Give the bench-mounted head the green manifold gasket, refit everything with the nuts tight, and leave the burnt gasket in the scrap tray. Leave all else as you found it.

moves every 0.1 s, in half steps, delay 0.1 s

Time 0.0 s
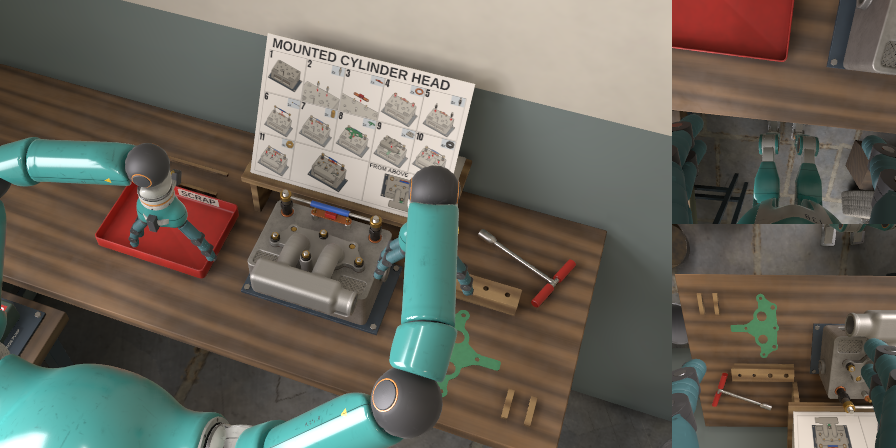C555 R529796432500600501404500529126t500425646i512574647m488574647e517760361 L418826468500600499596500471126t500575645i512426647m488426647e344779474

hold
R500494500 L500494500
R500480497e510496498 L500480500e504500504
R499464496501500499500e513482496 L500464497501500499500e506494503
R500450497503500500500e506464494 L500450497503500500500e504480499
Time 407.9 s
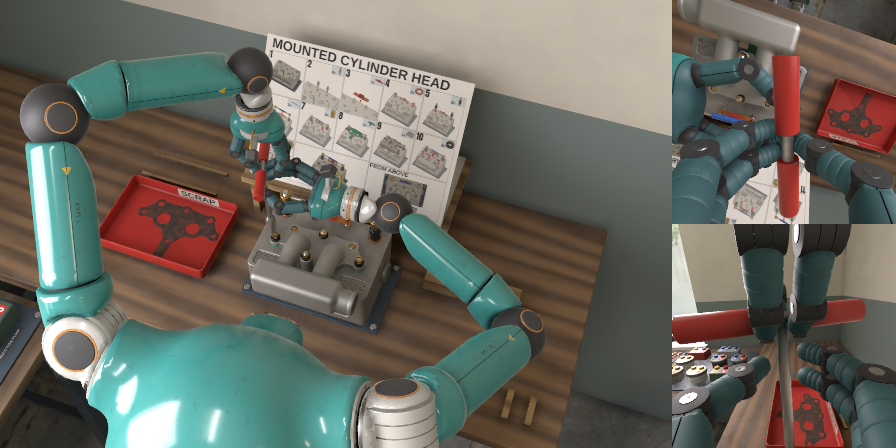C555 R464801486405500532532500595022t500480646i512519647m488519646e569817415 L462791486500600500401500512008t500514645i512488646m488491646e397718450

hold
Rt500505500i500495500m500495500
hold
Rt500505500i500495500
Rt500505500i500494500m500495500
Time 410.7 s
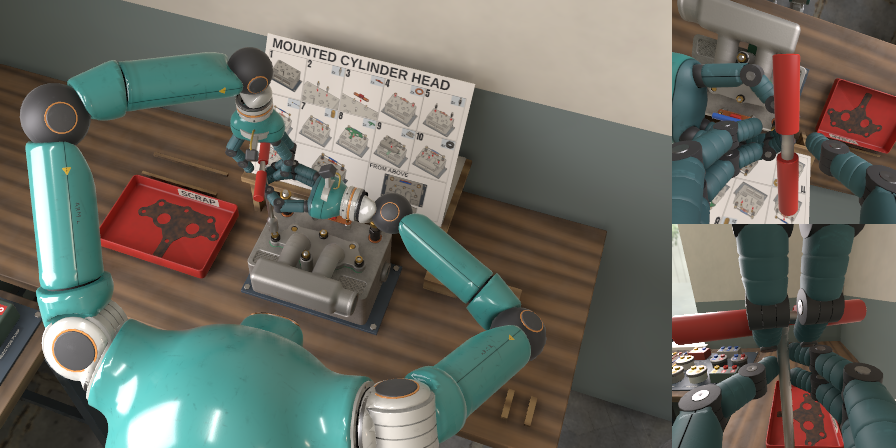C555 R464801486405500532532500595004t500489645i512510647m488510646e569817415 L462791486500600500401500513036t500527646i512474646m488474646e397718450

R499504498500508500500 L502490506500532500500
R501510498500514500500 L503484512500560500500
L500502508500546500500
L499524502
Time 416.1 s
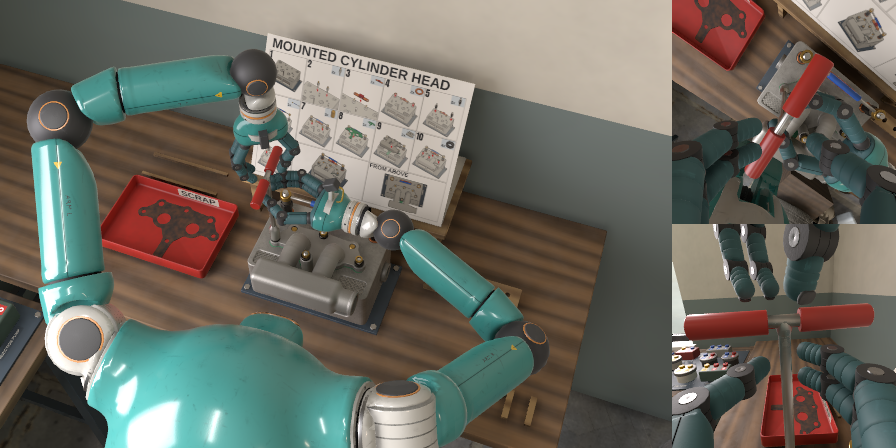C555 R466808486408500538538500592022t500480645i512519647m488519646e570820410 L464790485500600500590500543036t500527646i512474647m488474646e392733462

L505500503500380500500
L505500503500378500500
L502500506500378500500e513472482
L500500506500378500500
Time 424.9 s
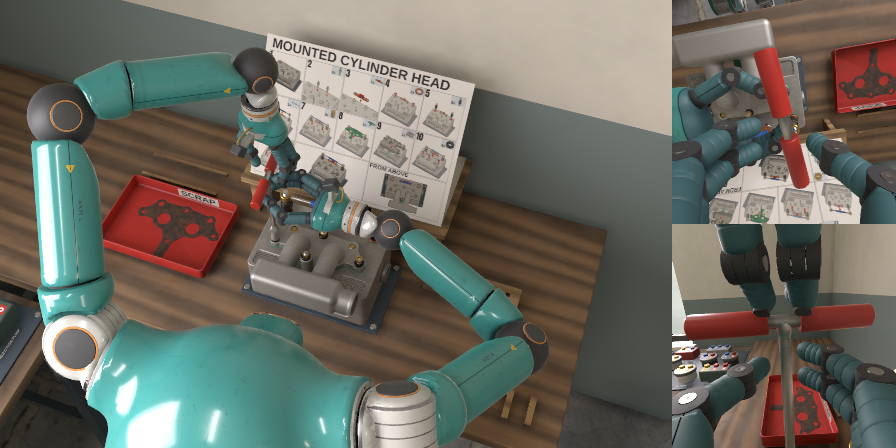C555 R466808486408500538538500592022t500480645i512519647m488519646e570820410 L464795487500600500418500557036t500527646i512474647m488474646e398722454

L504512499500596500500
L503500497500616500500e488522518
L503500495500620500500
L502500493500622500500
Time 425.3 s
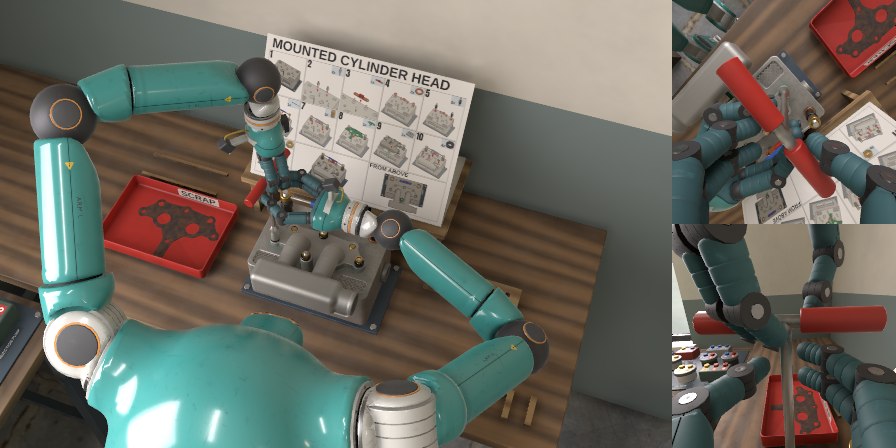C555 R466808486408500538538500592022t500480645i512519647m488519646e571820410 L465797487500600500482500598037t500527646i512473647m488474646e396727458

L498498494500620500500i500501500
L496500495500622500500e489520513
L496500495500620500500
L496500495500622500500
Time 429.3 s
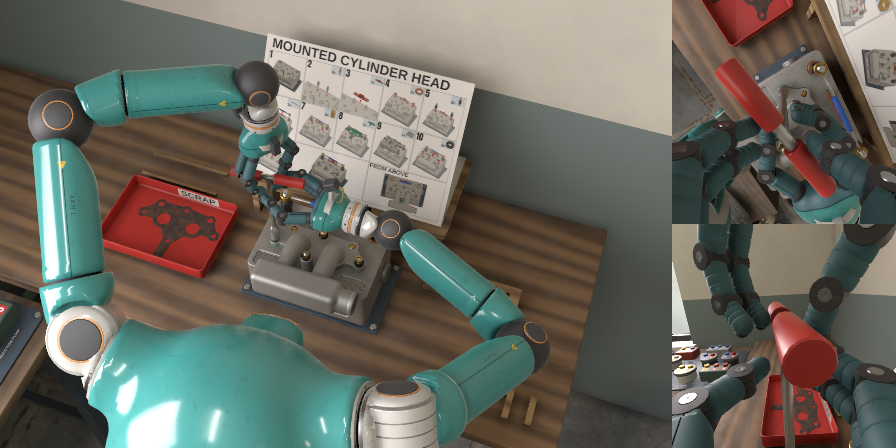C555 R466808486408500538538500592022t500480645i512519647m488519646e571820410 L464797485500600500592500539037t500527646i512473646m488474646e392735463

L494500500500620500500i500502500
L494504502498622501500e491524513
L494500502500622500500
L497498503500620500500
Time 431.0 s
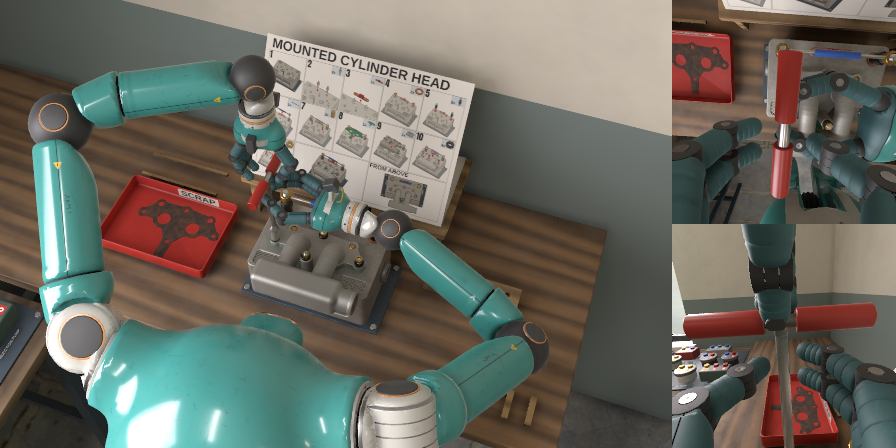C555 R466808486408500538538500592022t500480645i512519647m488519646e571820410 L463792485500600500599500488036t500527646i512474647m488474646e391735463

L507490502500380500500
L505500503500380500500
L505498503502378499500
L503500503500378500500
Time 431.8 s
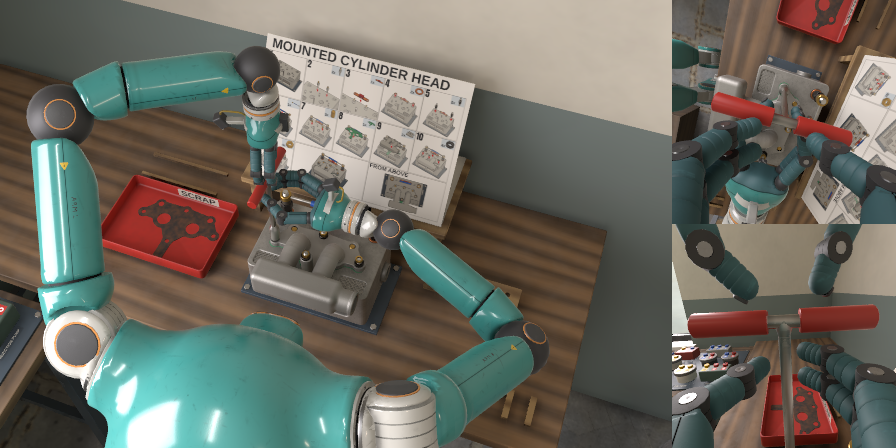C555 R466808486408500538538500592022t500480645i512519647m488519646e570820410 L465790486500600500489500599036t500527646i512474647m488474646e396724456

L497500505500380500500
L497504505500388500500
L499526502500430500500
L498544501500482500500
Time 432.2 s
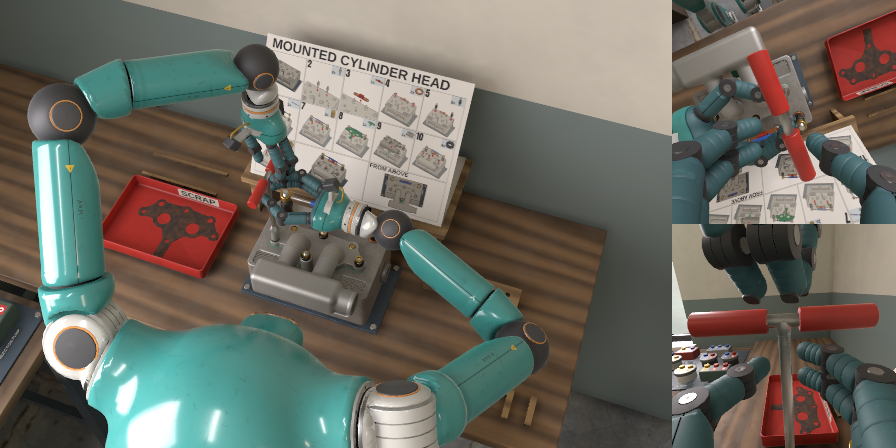C555 R466808486408500538538500592022t500480645i512519647m488519646e571820410 L464791488500600500419500559036t500527646i512474647m488474646e399720453

L500536500500546500500
L503512497500596500500
L503500495500616500500e487522518
L502500493500620500500
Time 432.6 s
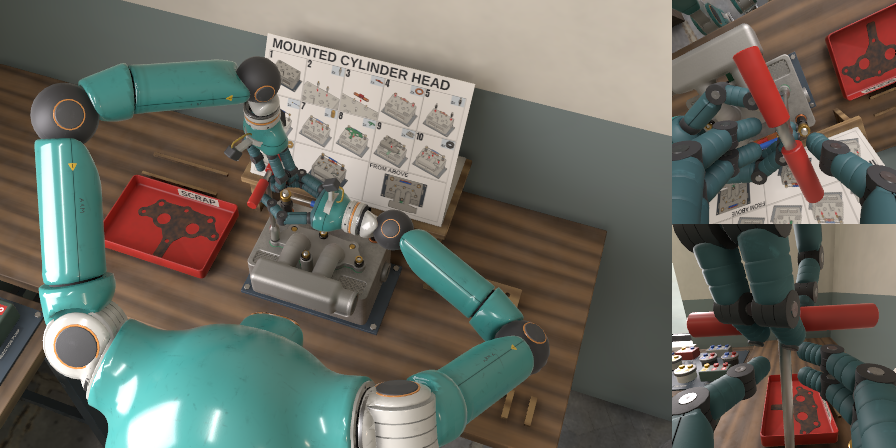C555 R466808486408500538538500592022t500480645i512519647m488519646e571820410 L465797487500600500451500587037t500527646i512474647m488474646e397725457

L500500494500620500500
L498500494500622500500e488522516
L498500494500622500500i500501500
L498500494500622500500
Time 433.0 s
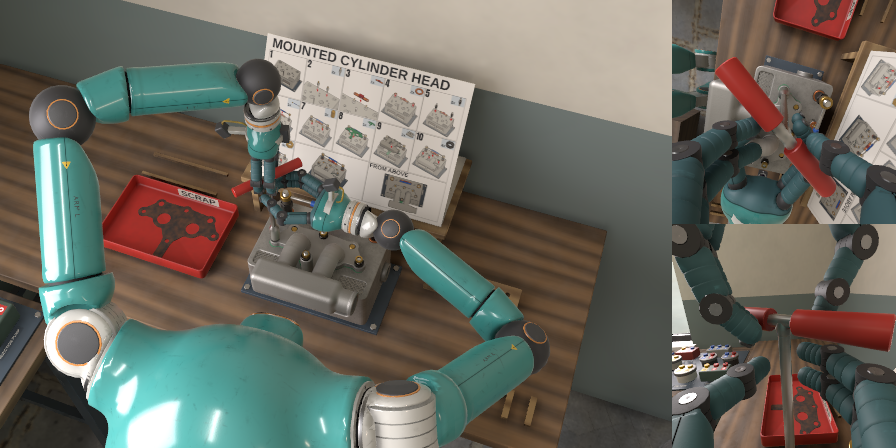C555 R466808486408500538538500592022t500480645i512519647m488519646e571820410 L464797486500600500537500593037t500527646i512473647m488474646e394730461

L497500497500620500500
L495500497500622500500e489522513
L493500498500622500500
L494500500500620500500
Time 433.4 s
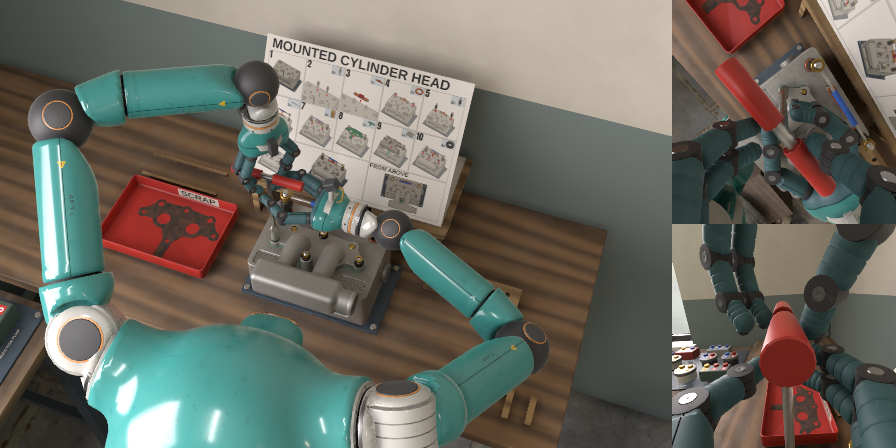C555 R466808486408500538538500592022t500480645i512519647m488519646e571820410 L464797485500600500596500528037t500527646i512473647m488474646e391735464

L494500502501620502500i500502499e493520510
L494500502501622502500
L497500503500622500500
L495502504498604501500
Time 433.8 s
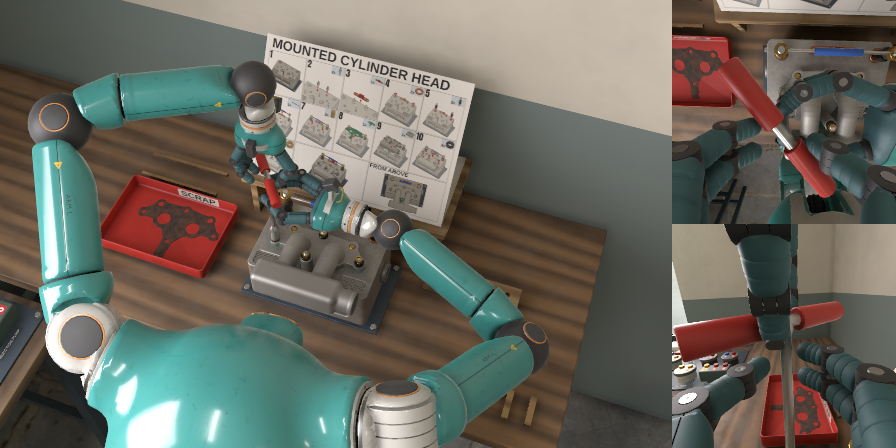C555 R466808486408500538538500592022t500480645i512519647m488519646e570820410 L462797485500600500582500443036t500527646i512474646m488474646e390741467

L498498501500522500500e500500500
L503494497500432500500i500501500
L507478496500386500500i500500501
L505468496500378500500e511462480
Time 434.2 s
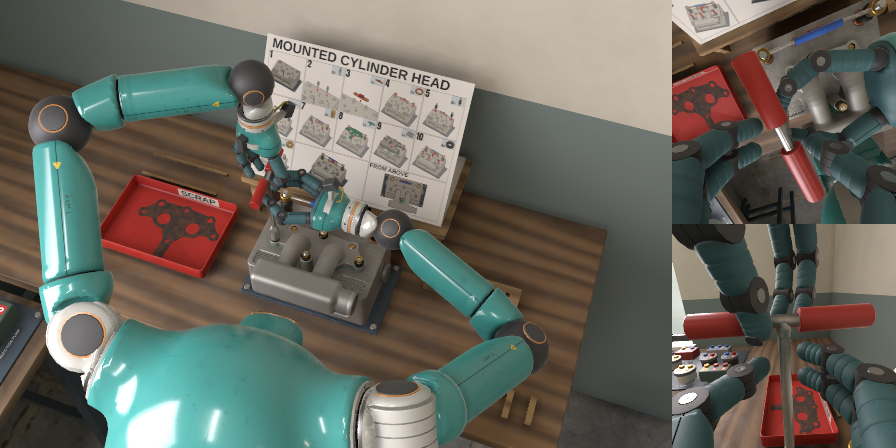C555 R466808486408500538538500592022t500480645i512519647m488519646e570820410 L463795485500600500590500456036t500527646i512475646m488474646e390739466

L506470498500378500500i500499500e508460477
L506480500500380500500e513468482
L507490502500380500500e512474484
L505496503500378500500e510476485
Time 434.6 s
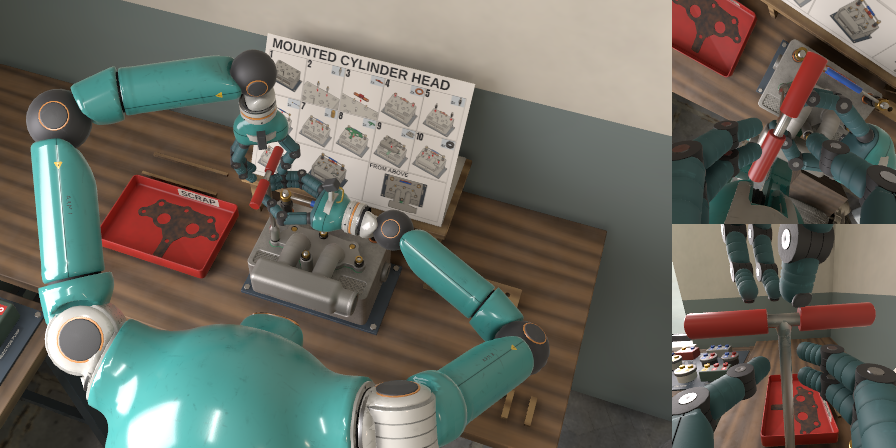C555 R466808486408500538538500592022t500480645i512519647m488519646e571820410 L464790485500600500595500532036t500527646i512474646m488474646e393731461

L505500503500378500500
L503500503500380500500
L502500506502378499500e512474482
L502500506500380500500
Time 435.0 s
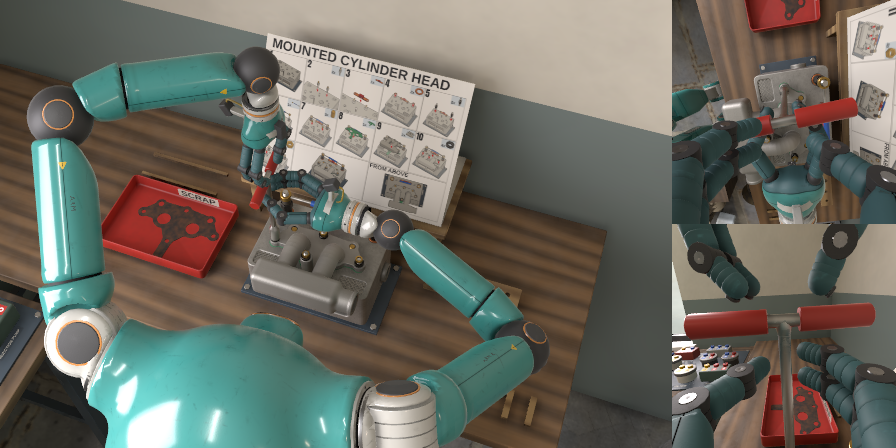C555 R466808486408500538538500592022t500480645i512519647m488519646e571820410 L465790486500600500533500594036t500527646i512474646m488474646e395726458

L502500506500380500500
L498502507500380500500e514474477
L495500505500380500500
L497498503500388500500
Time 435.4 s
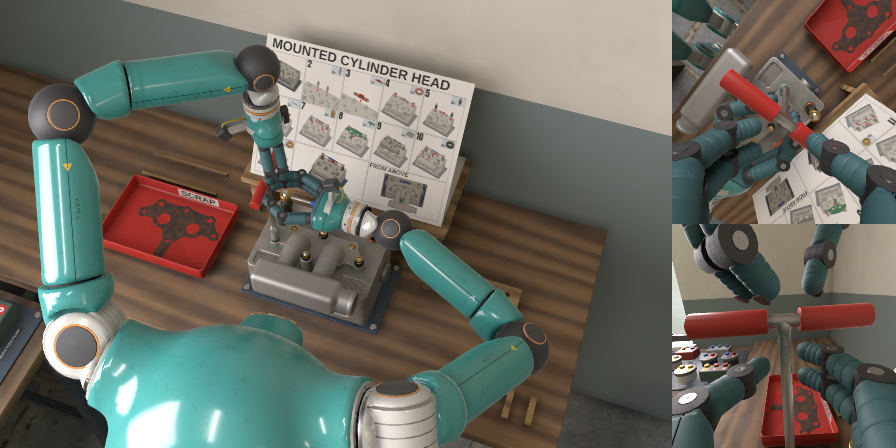C555 R466808486408500538538500592022t500480645i512519647m488519646e571820411 L464790487500600500447500585036t500527646i512474646m488474646e398721453

L499498502502430499500
L499500502500474500500
hold
L500500500500500500500
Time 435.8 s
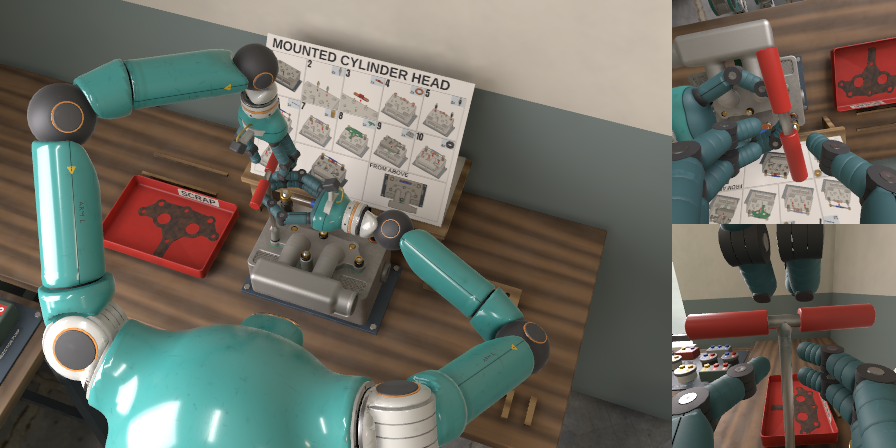C555 R466808486408500538538500592022t500480645i512519647m488519646e571820411 L464790488500600500416500555036t500527646i512474646m488474646e399719452

hold
L500504500
L500528500
L500546500500508500500
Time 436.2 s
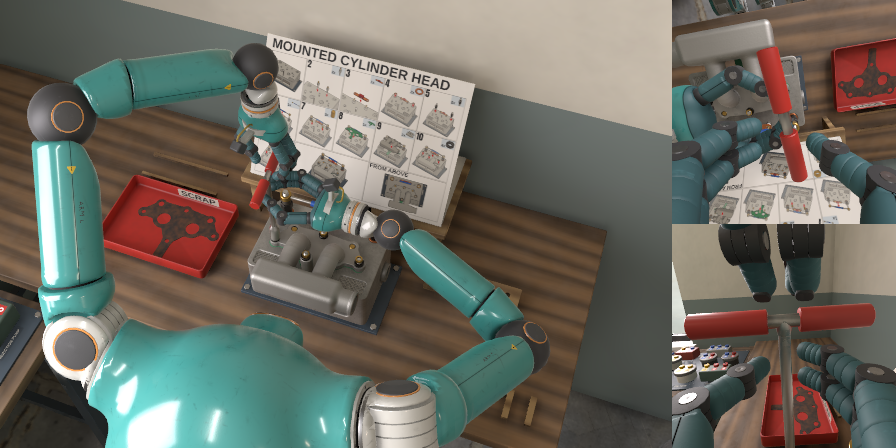C555 R466808486408500538538500592022t500480645i512519647m488519646e571820411 L464791488500600500416500555036t500527646i512474646m488474646e399720452

L502536499500550500500
L503512497500596500500
L503500495500616500500e489522520
L502500493500620500500
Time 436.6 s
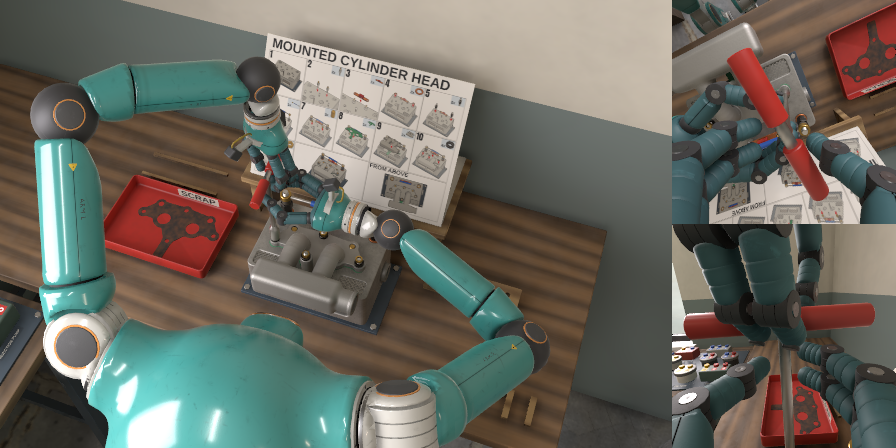C555 R466808486408500538538500592022t500480645i512519647m488519646e571820410 L465797487500600500461500592037t500527646i512474646m488474646e397725457

L500500494500620500500
L498502494500622500500
L498500494500622500500e486524516
L496500495500620500500
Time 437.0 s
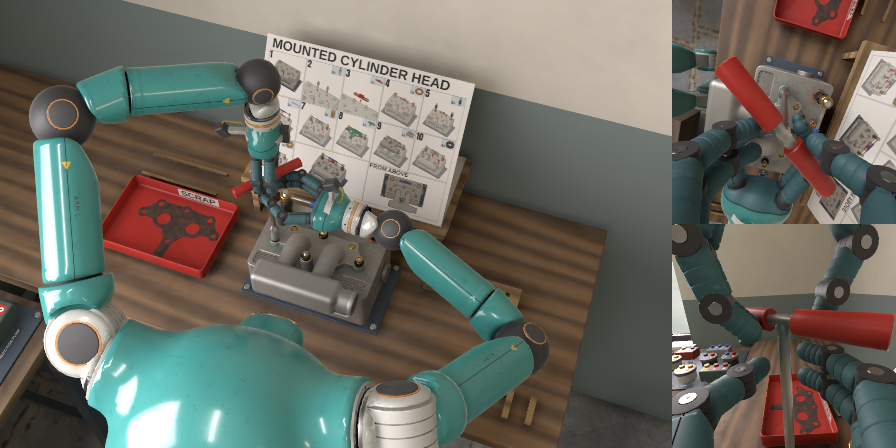C555 R466808486408500538538500592022t500480645i512519647m488519646e571820410 L465797486500600500537500593037t500527646i512473646m488474646e394730461

L497500497500622500500e491520513
L495500497500622500500
L495500497500620500500
L494502500501620502500i500501500
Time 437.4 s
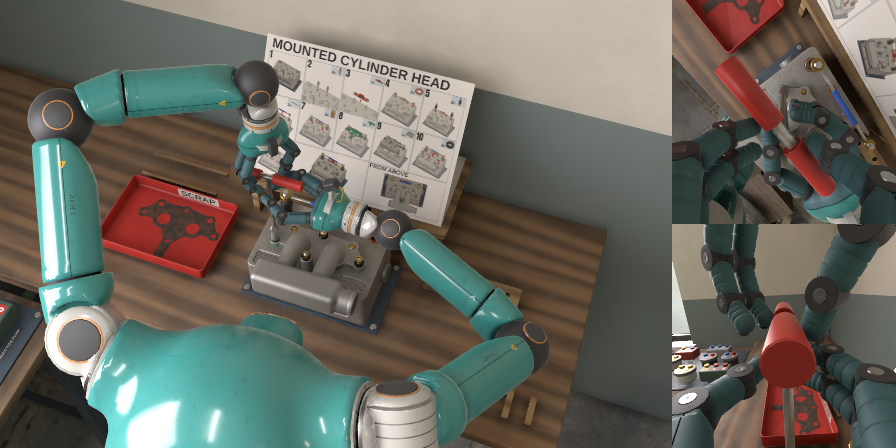C555 R466808486408500538538500592022t500480645i512519647m488519646e571820410 L464797485500600500596500529037t500527646i512473646m488474646e391735464

L494500502501622502500e493522512
L494500502500622500500
L495500504500622500500i500502500
L495500504500604500500e496516507
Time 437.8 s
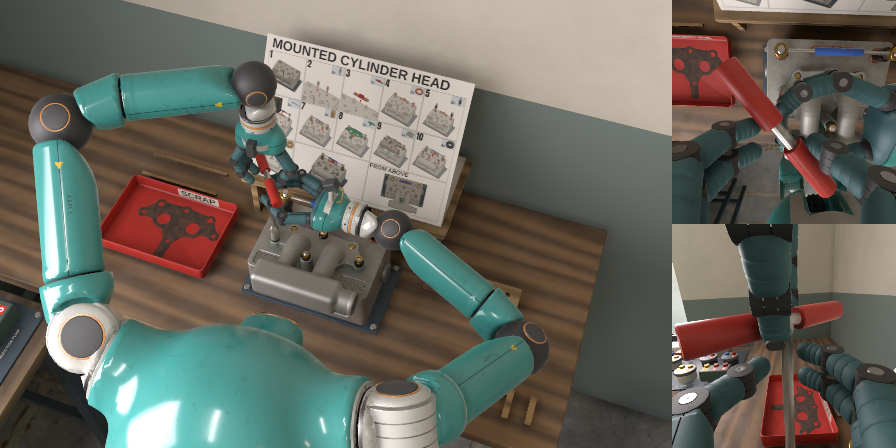C555 R466808486408500538538500592022t500480645i512519647m488519646e571820410 L462797485500600500582500443037t500527646i512473646m488474646e390741467

L500498500500520500500
L503492497500432500500
L505482496498388501500
L508468498500380500500i500499500e511462480
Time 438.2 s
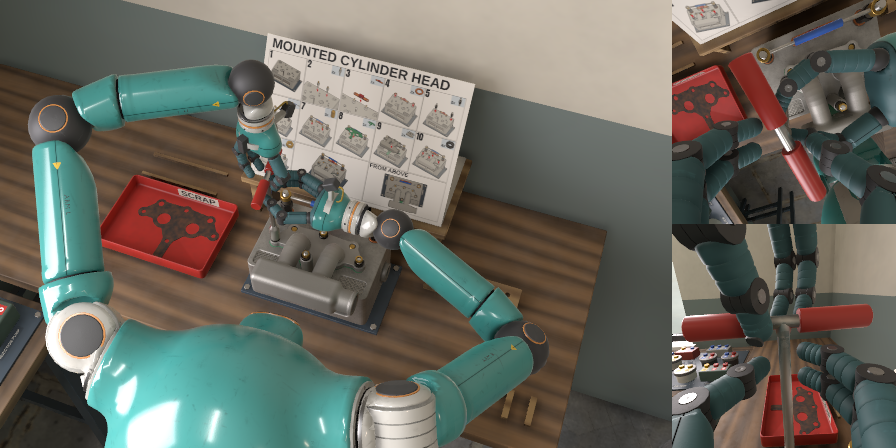C555 R466808486408500538538500592022t500480645i512519647m488519646e570820410 L462796485500600500584500446036t500527646i512475647m488474646e390738465

L506470498500380500500e508460477
L506478498500378500500e513468482
L506488500500378500500e512472482
L505498503500378500500e510474483
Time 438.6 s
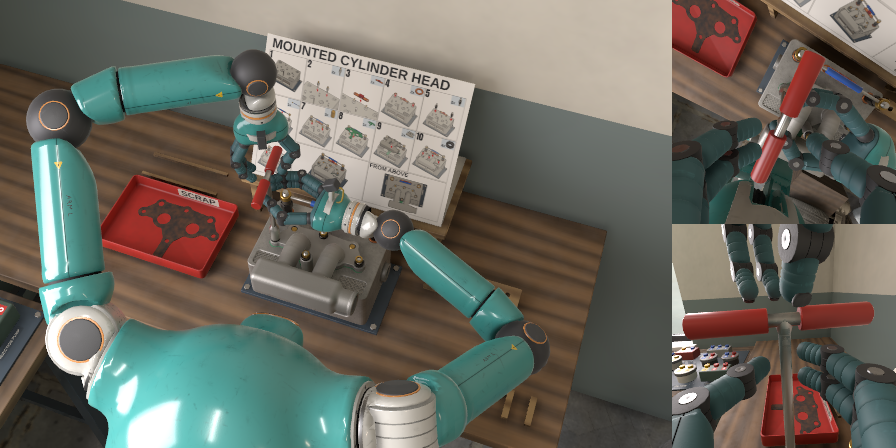C555 R466807486408500538538500592022t500480645i512519647m488519646e571820410 L464790485500600500595500532036t500527646i512474647m488474646e393731461

L505502505502380499500
L504500505500380500500
L502498506500380500500
L502500506500378500500e513474482
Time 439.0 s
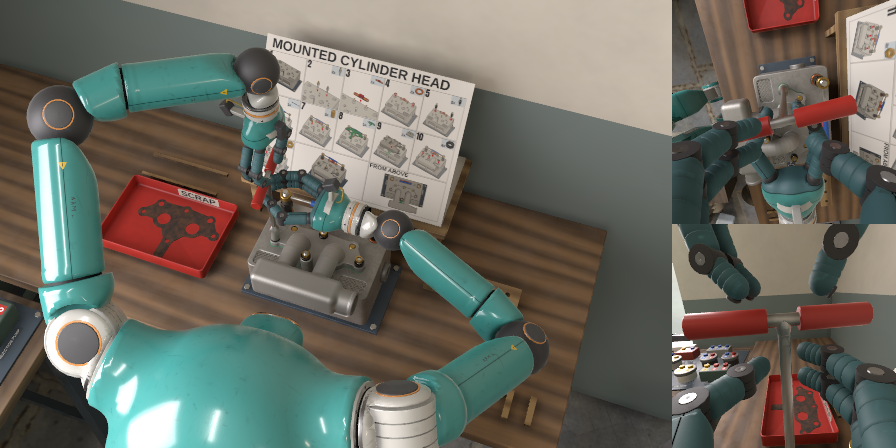C555 R466808486408500538538500592022t500480645i512519647m488519646e571820410 L465790486500600500534500594036t500527646i512474647m488474646e395726458

L501500504500378500500
L499498504502380499500
L495504505500378500500e512476478
L495504505500386500500
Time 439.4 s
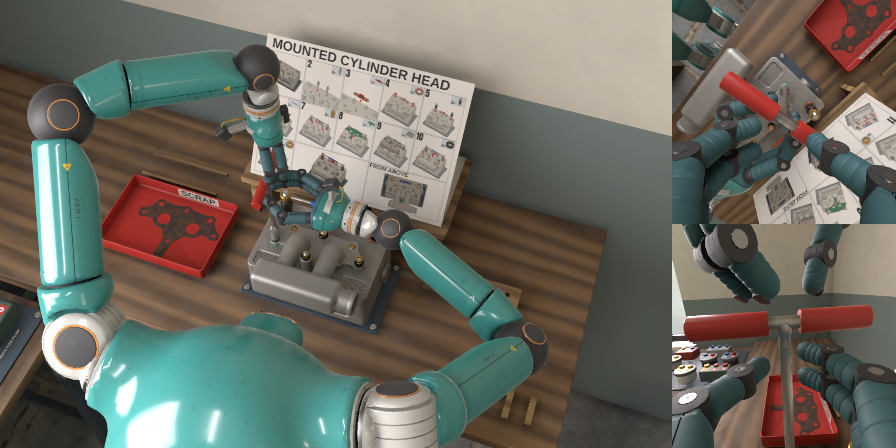C555 R466808486408500538538500592022t500480645i512519647m488519646e570820410 L465790487500600500447500585036t500527646i512474647m488474646e398721453

L499526502500430500500
L500542500500482500500
L500536500500546500500
L501514498500596500500
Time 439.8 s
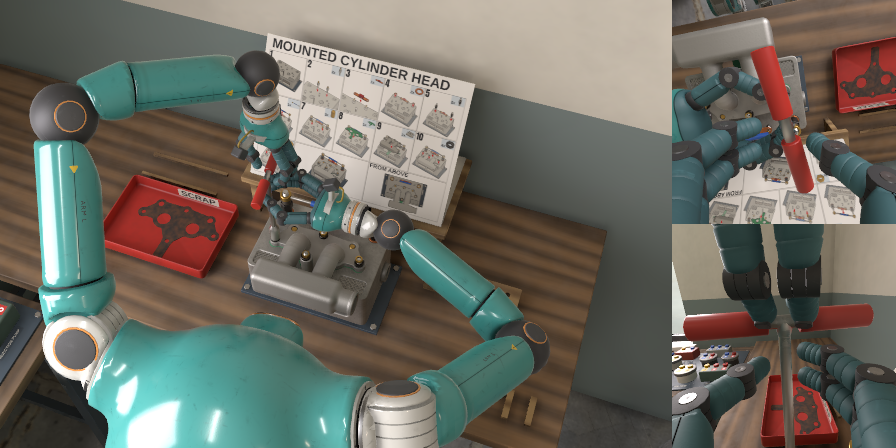C555 R466808486408500538538500592022t500480645i512519647m488519646e571820410 L464796487500600500420500560036t500527646i512474647m488474646e399722454

L503500495500618500500e489522520
L503500495500620500500
L502500493500622500500
L500500494500620500500i500501500
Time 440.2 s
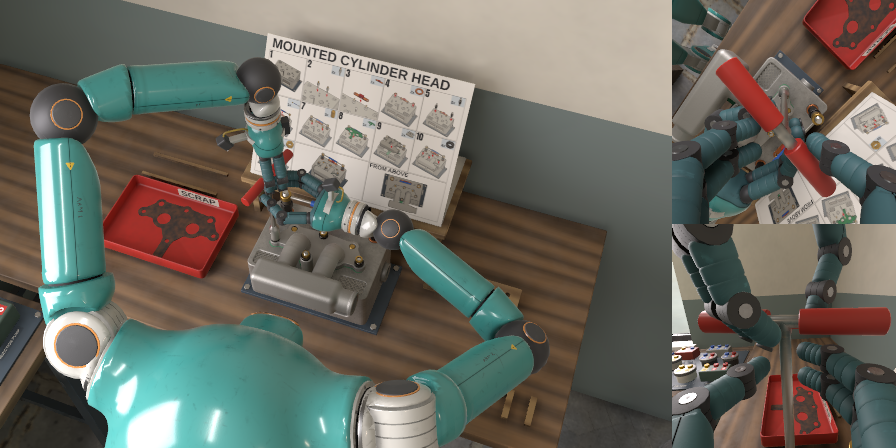C555 R466808486408500538538500592022t500480645i512519647m488519646e571820410 L465797486500600500493500600037t500527646i512473647m488474646e396727459

L498500494500620500500e487520514
L496500495500620500500
L495500495500620500500
L495500497500620500500i500502500
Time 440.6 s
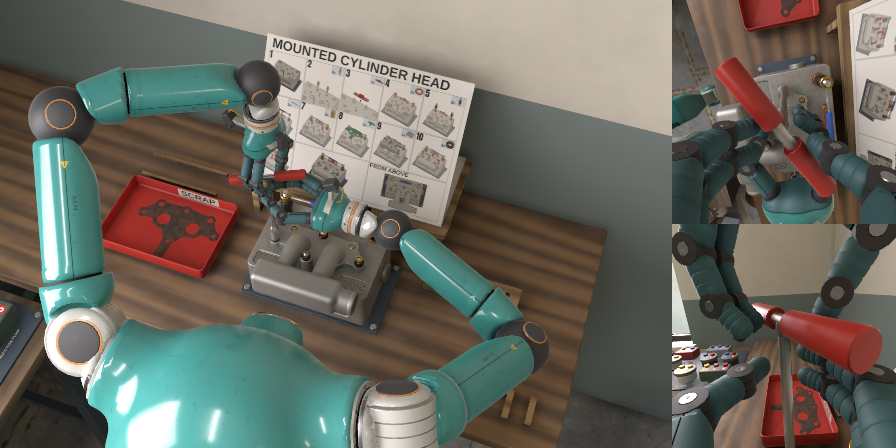C555 R466808486408500538538500592022t500480645i512519647m488519646e571820411 L464797485500600500574500568037t500527646i512473647m488474646e393732462

L496500499500622500500e491522513
L494500500501622502500
L494500500501622502500
L494502502498620501500e491524513
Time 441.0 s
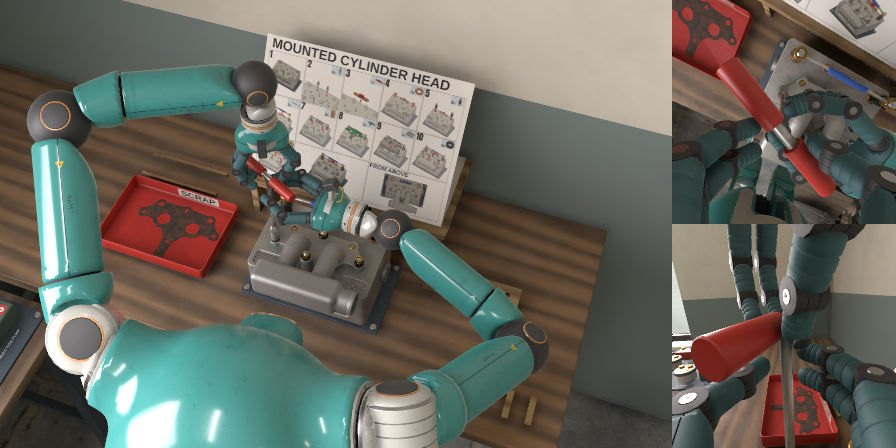C555 R466808486408500538538500592022t500480645i512519647m488519646e570820410 L463797485500600500599500484037t500527646i512474647m488474646e391738465

L495500504498620501500
L495500504500612500500
L499500502500572500500
hold
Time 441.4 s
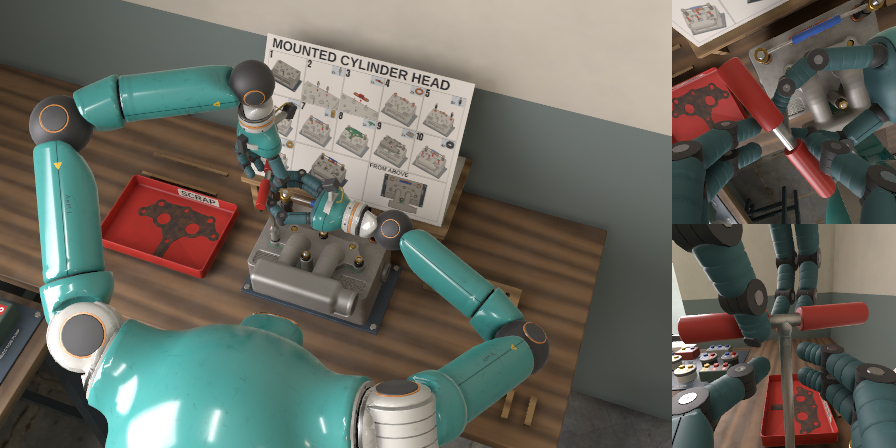C555 R466808486408500538538500592022t500480645i512519647m488519646e571820410 L462797486500600500555500416036t500527646i512474647m488474646e389742467

L502500499500504500500i500501499
hold
L500500500500492500500i500501499
L502498499500450500500e502484491
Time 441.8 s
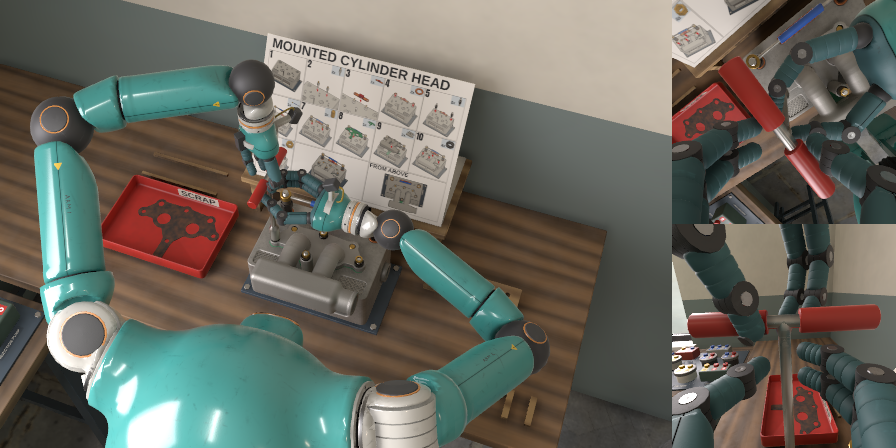C555 R466808486408500538538500592022t500480645i512519647m488519646e571820410 L462797485500600500551500414036t500527646i512474646m488474646e389742467

L503494497500404500500
L505478495500382500500i500499501
L505470496500380500500e509464481
L506468498502378499500e512460478
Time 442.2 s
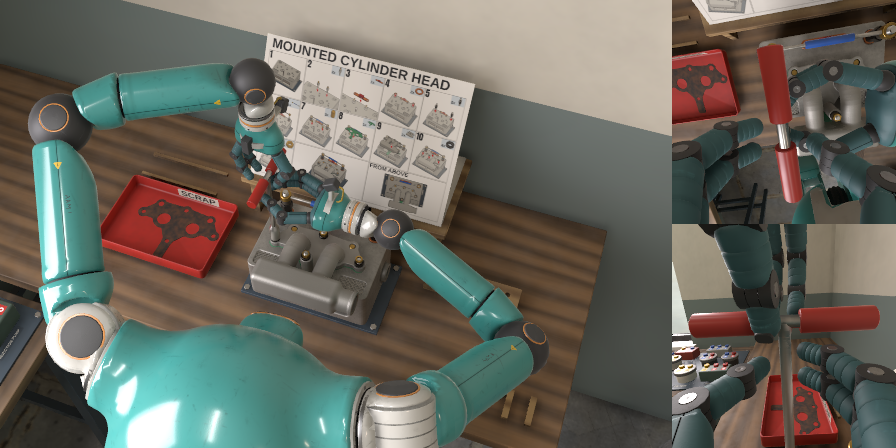C555 R466808486408500538538500592022t500480645i512519647m488519646e571820410 L463794485500600499594500466036t500527646i512474646m488474646e391736464

L506480500500378500500e513466480
L506488500500378500500
L505498503500378500500
L505500505500378500500
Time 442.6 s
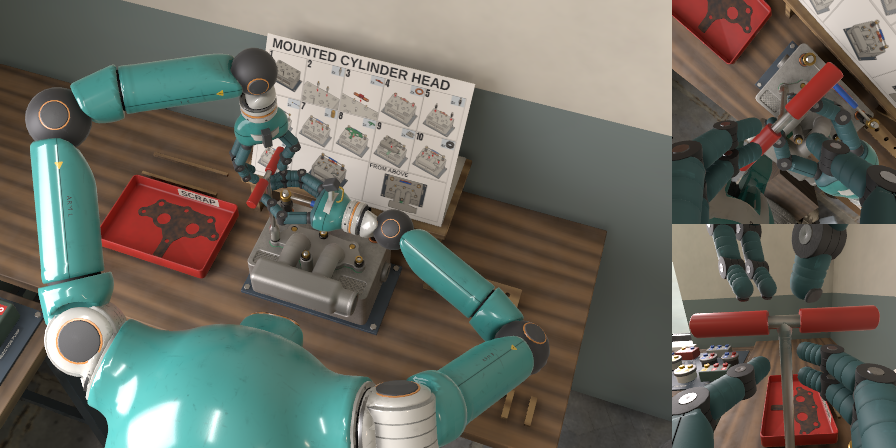C555 R466808486408500538538500592022t500480645i512519647m488519646e570820410 L464790485500600500585500553036t500527646i512474647m488474646e394729460

L504500505500380500500e512474482
L502500506500380500500
L502500506502380499500
L500500506500380500500
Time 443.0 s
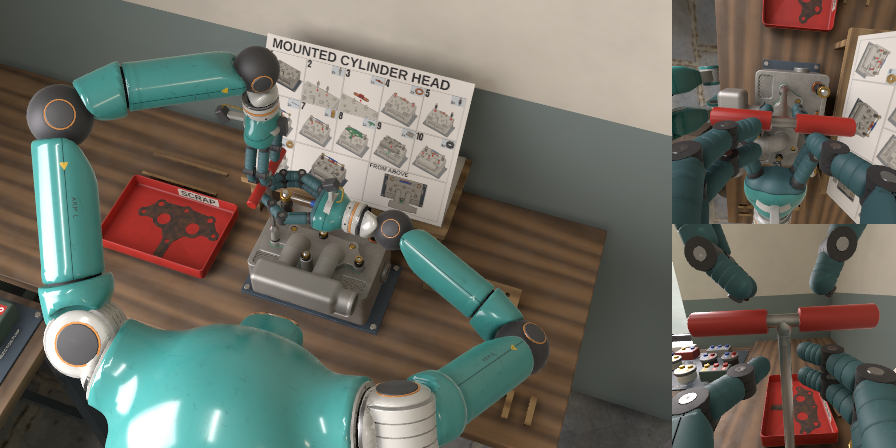C555 R466808486408500538538500592022t500480645i512519647m488519646e571820410 L465790486500600500511500599036t500527646i512474647m488474646e396724456

L499500504500380500500e514474477
L497500505500380500500
L497504503500388500500
L497526503500428500500
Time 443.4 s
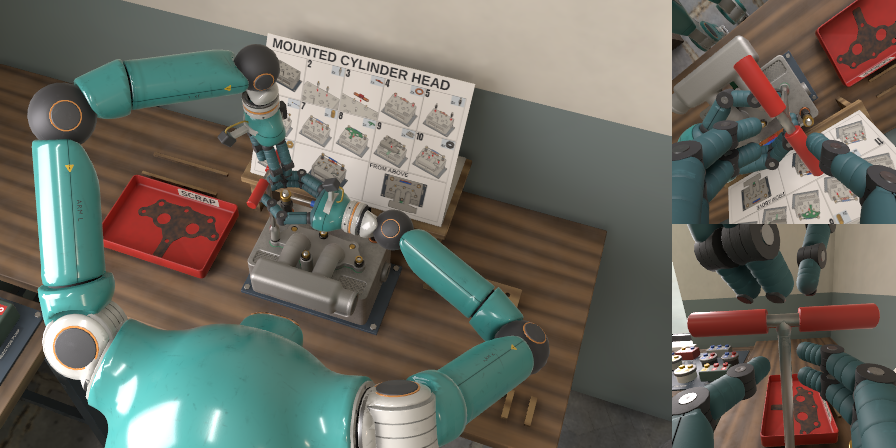C555 R466808486408500538538500592022t500480645i512519647m488519646e571820410 L464790487500600500430500571036t500527646i512474647m488474646e399719452

L499546502500482500500
L502536499500540500500
L503512497500584500500e492518517
L503500495500602500500e488518516
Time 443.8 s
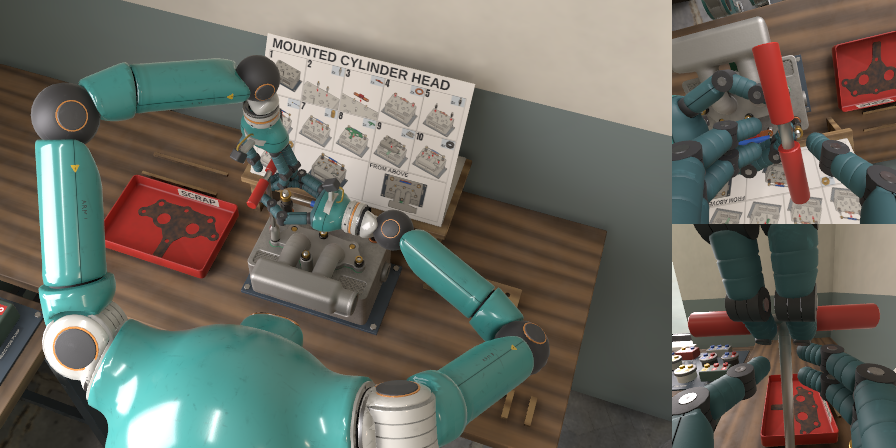C555 R466808486408500538538500592022t500480645i512519647m488519646e571820410 L465797487500600500431500572036t500527646i512474647m488474646e399722455

L501500496500606500500
L501500496500608500500
L501500496500606500500
L498500494500606500500e489518513
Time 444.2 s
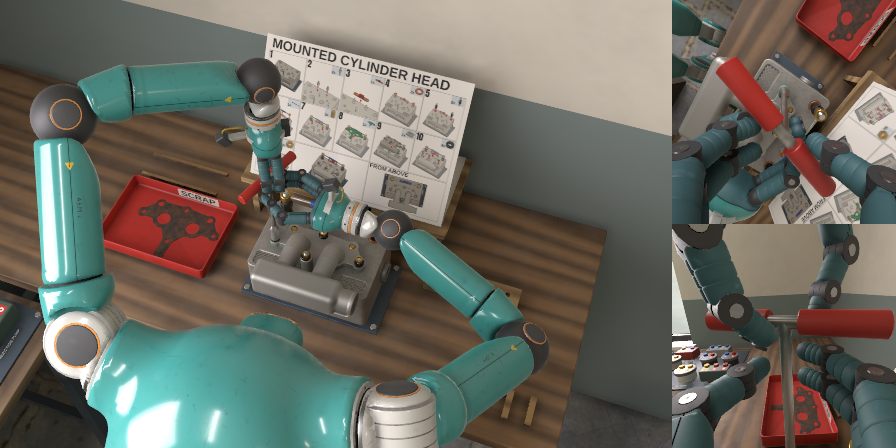C555 R466808486408500538538500592022t500480645i512519647m488519646e571820410 L465797486500600500502500600037t500527646i512473647m488474646e396727459

L498500494500606500500i500501499
L498500494500606500500
L497500497500606500500
L495500497500608500500e486518510
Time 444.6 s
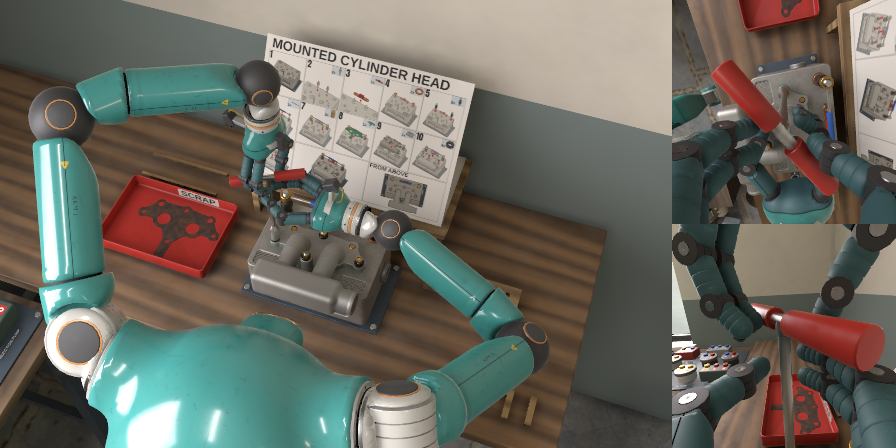C555 R466808486408500538538500592022t500480645i512519647m488519646e571820411 L464797485500600500572500569038t500528646i512472647m488474646e393732462

L495500497500606500500i500503499
L495500497500596500500i500504499
L496500499500586500500t500494498m500503499
L496500501501568502500t500487496i500510498m500508498
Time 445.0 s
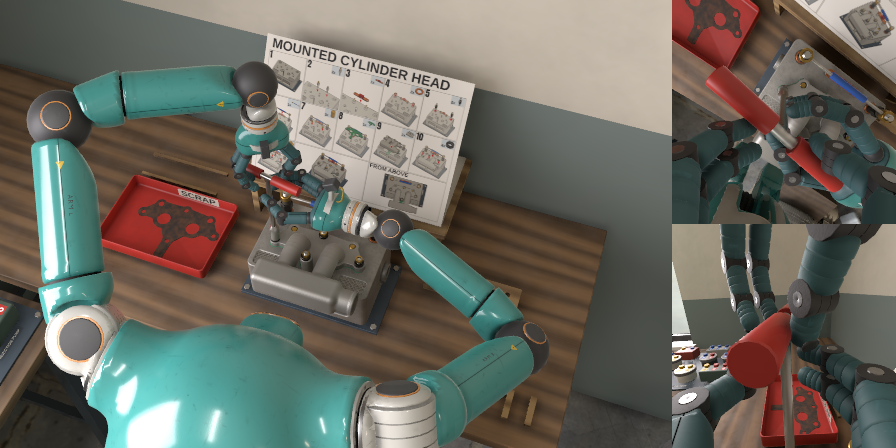C555 R466808486408500538538500592022t500480645i512519647m488519646e571820410 L463797485501600500600500504042t500530646i512469647m488474646e391736464

L498498501501552502500t500481494i500516496m500512497
L498498501500536500500i500517496e500500500
L498498501500524500500
L498498501500514500500t500485496i500516497m500502500
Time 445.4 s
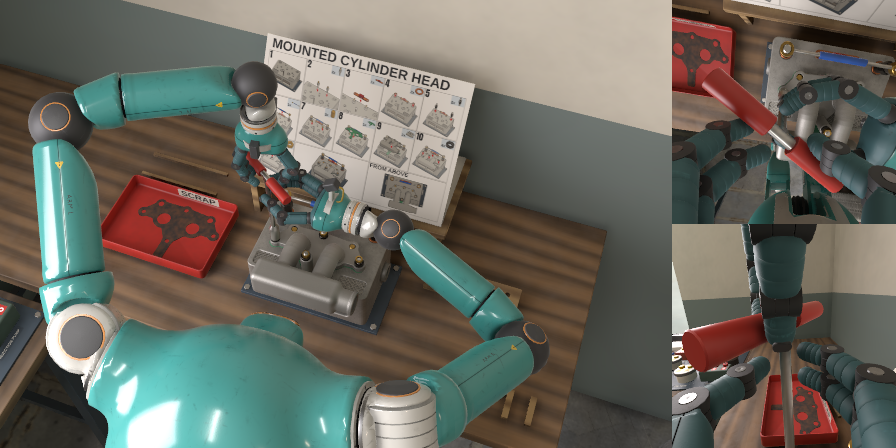C555 R466808486408500538538500592022t500480645i512519647m488519646e571820410 L463797485500600500596500472034t500528645i512468647m488485644e391737465

L500498500500508500500t500487497i500514497m500498501
Lt500490497i500513497m500496501
Lt500492498i500511497m500495501
L498498501500498500500t500495499i500509498m500494501
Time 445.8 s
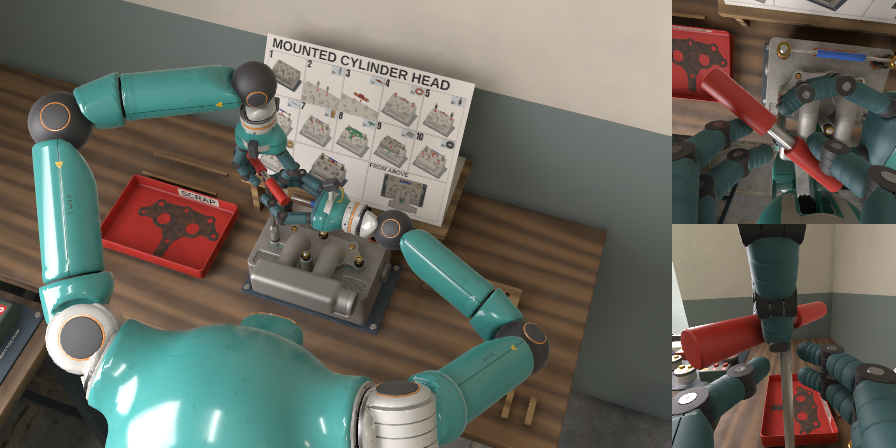C555 R466808486408500538538500592022t500480645i512519647m488519646e570820410 L463797485500600500595500470036t500528645i512468647m488482644e391737465

L499500502500456500500t500494499m500496501
L497500505500410500500t500491497i500513497m500500501
L497502505500386500500t500490497i500512497m500503499e502478487
L497504503500390500500t500495499i500504500m500501500
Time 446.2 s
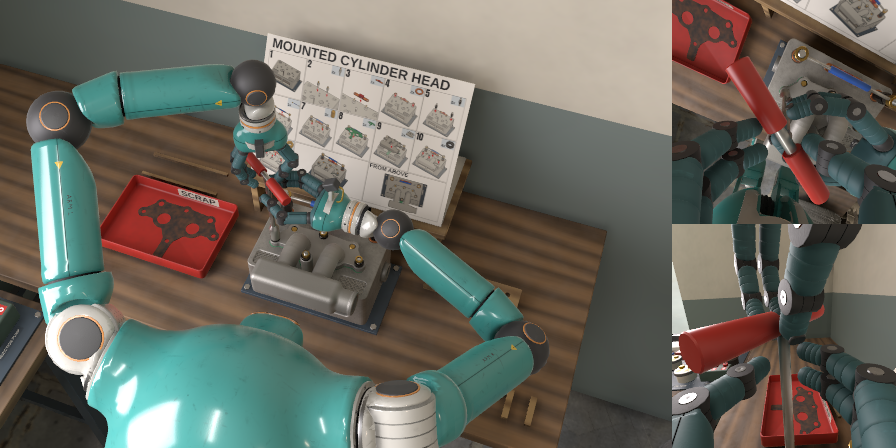C555 R466808486408500538538500592022t500480645i512519647m488519646e571820410 L462797486500600500597500525024t500520643i512478645m488480645e391734463

L499502502500430500500t500507502i500496502m500494501
hold
L500500500i500495501
hold
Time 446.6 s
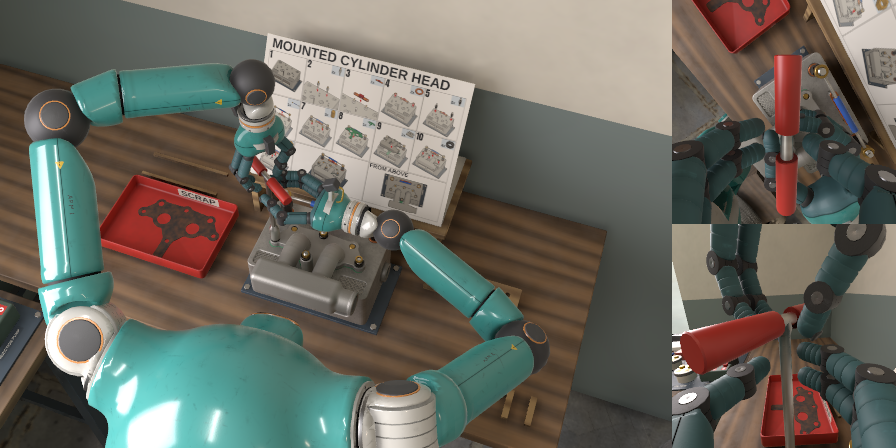C555 R466808486408500538538500592022t500480645i512519647m488519646e571820410 L462797486500600500585500553034t500526645i512475646m488475646e391733462

L500500500500500500500
hold
L500500500
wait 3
Lt500496500i500504500m500504500
hold
Lt500496500i500504500
Lt500496500i500504500m500504500
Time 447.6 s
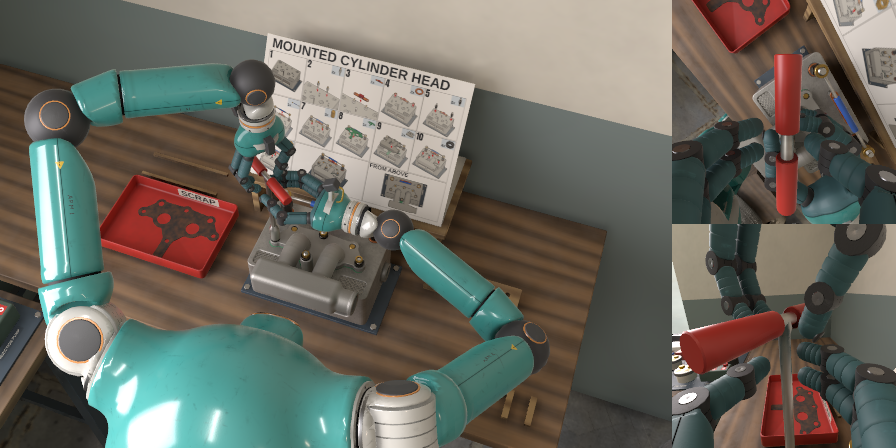C555 R466808486408500538538500592022t500480645i512519647m488519646e571820410 L462797486500600500585500553028t500523645i512477646m488478646e391733462

Lt500496500i500504500m500504500
Lt500496500i500504500m500504500
Lt500496500i500504500m500504500
Lt500496500i500504500m500504500
Lt500496500i500504500m500504500
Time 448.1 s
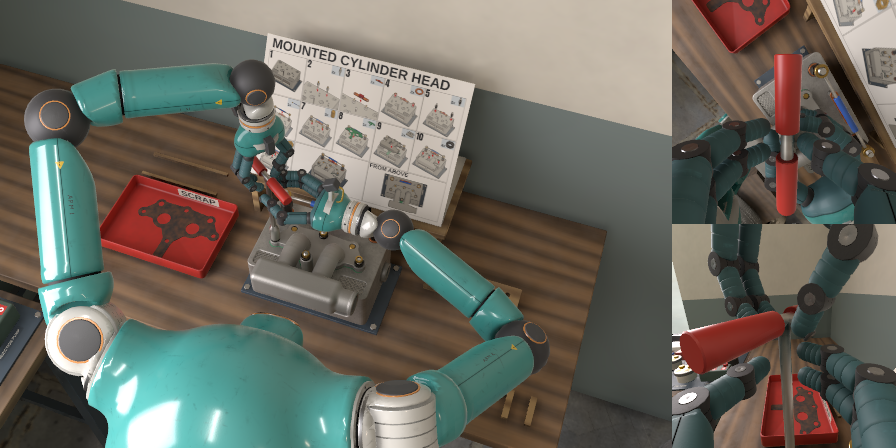C555 R466808486408500538538500592022t500480645i512519647m488519646e571820410 L462797486500600500585500553019t500518645i512482646m488483646e391733462

Lt500496500i500504500m500504500
Lt500496500i500504500m500504500
Lt500496500i500504500m500504500
Lt500501500i500499500m500504500
Lt500496499i500503499m500502499
